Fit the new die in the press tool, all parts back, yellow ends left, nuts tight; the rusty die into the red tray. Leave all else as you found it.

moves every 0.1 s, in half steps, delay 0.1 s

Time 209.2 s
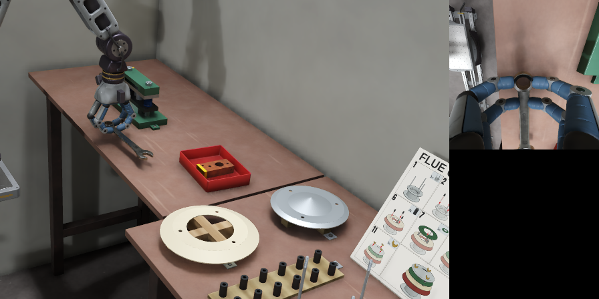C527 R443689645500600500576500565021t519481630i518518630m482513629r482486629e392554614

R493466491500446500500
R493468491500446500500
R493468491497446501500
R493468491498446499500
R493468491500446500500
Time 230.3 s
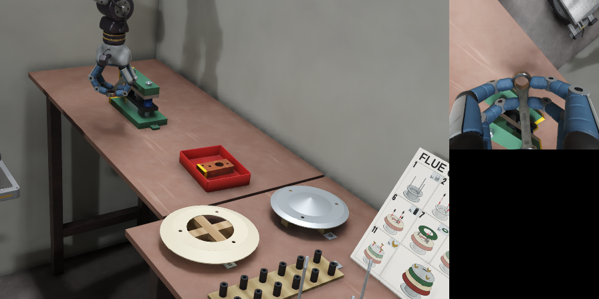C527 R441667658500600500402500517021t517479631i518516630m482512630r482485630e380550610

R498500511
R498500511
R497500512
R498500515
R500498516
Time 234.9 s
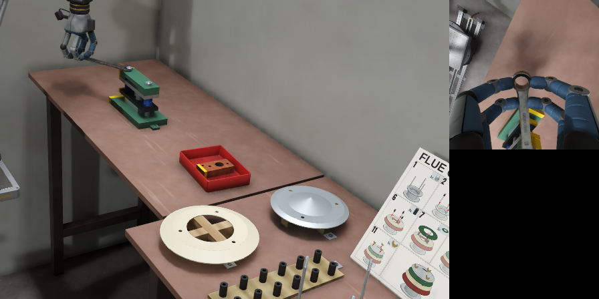C527 R405667726500600500544500590021t517479632i518515630m482512630r482484630e377562646

hold
hold
R499498509
R501498510
R502498513502504501500
R504498516502506501500
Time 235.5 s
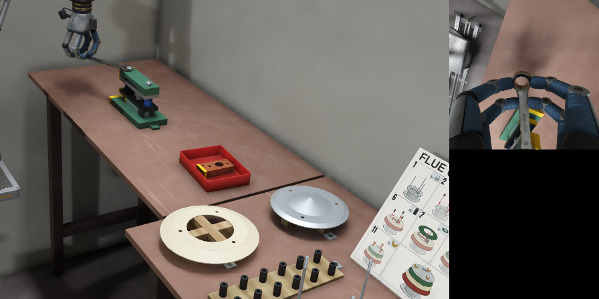C527 R406667728500600500548500588021t517479632i518515630m482512630r482484630e378563648

R506498517501506498500
R506500517501508498500
R506500517500508500500
R508498518500508500500
R508498518503506499500
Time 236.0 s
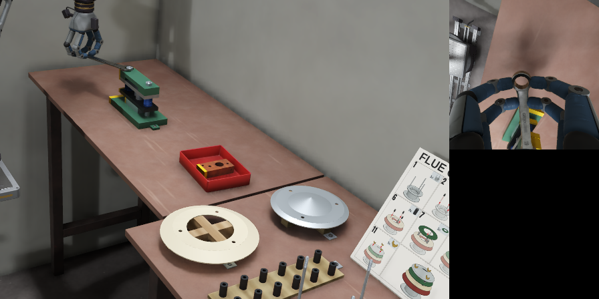C527 R408667730500600500554500584021t517479632i518515630m482512630r482484630e379564650

R506498517503506499500
R508498518500508500500
R508500518500508500500
R508500518501508498500
R508498518503508499500
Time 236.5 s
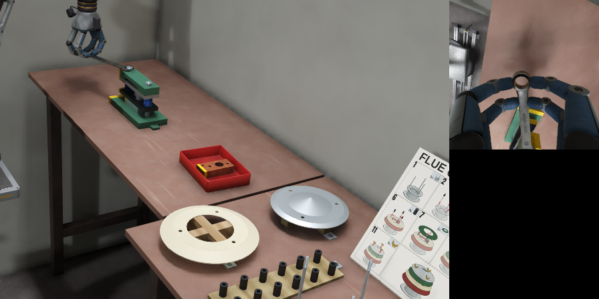C527 R409667733500600500560500580021t517479632i518515630m482512630r482484630e380566652

R509498520503508499500t501522486i500474480m500475480
R509498520500508500500
R509498520500508500500
R509500517503508499500
R509498517503506499500
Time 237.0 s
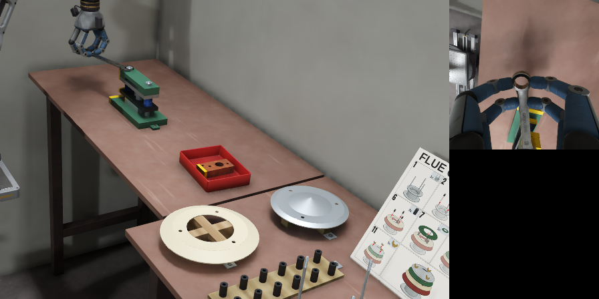C527 R411667735500600500565500576021t517479632i518515630m482512630r482484630e381568654

R510498518500508500500
R512500519500508500500
R512498519503508499500
R512498519503508499500
R510498518500508500500
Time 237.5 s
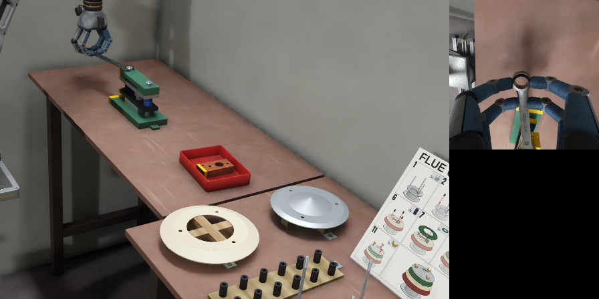C527 R413667738500600500570500571021t517479632i518515630m482512630r482484630e382569656

R510500518500508500500
R512498519503506499500
R512498519503506499500
R513498517500508500500
R513498517500508500500
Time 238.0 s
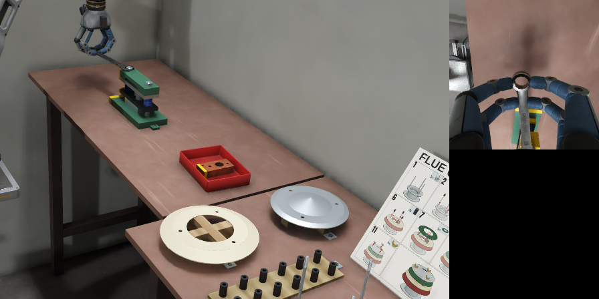C527 R415667740500600500575500566021t517479632i518515630m482512630r482484630e383571657

R513498517503508499500
R513498517503508499500
R500500500500498500500
hold
hold
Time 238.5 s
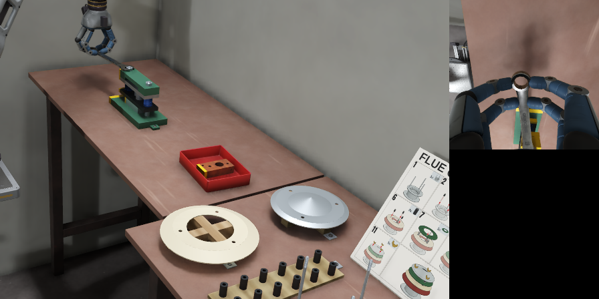C527 R415667740500600500576500565021t517478632i518515630m482512630r482484630e384571658

hold
hold
hold
R497500498502496501500
R491500492502492501500
R484500500500494500500
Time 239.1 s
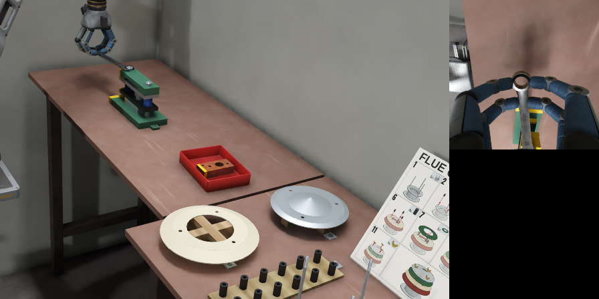C527 R415667740500600500575500566021t517479632i518515630m482512630r482484630e384571658

R479500508
R477498512i500473479r500528480
R478490510
R485466505
R497444493
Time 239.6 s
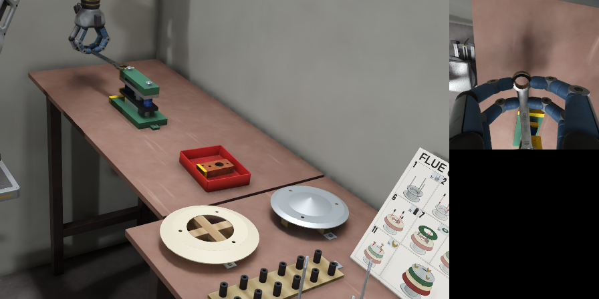C527 R409666742500600500574500568021t517479631i518516630m482512630r482485630e381571658

R515464455498504499500
R530502418497508501500
R538520401500508500500
R539524400500508500500
R538526401498508499500
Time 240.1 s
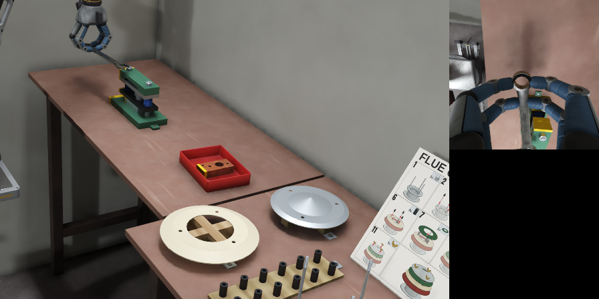C527 R414661727500600500577500564021t517479631i518516630m482512630r482485630e381563647

R538528401498508499500
R536526400498508499500
R537526399498508499500
R538526401498508499500
R538524401498508499500
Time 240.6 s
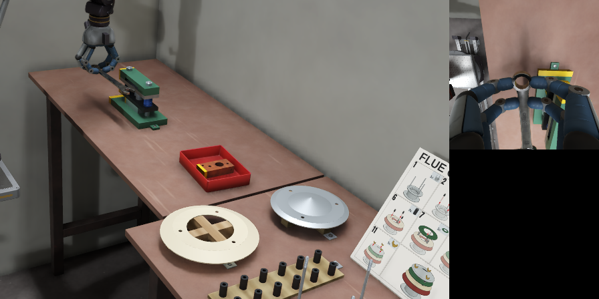C527 R424669700500600501581500558021t517479631i518516630m482512630r482485630e383556632

R538526401498508499500
R536526400498508499500
R536526400498510499500
R538524401498510499500
R538528401498508499500
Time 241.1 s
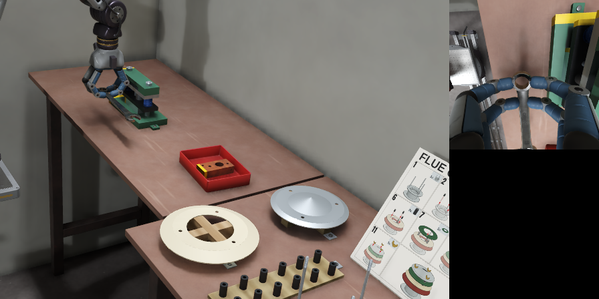C527 R435677673500600501586500551021t517479631i518516630m482512630r482485630e385553621

R536530405498508499500i500472479m500474479
R532536414498508499500
R526544429496508500500
R515546460
R505540487498502499500
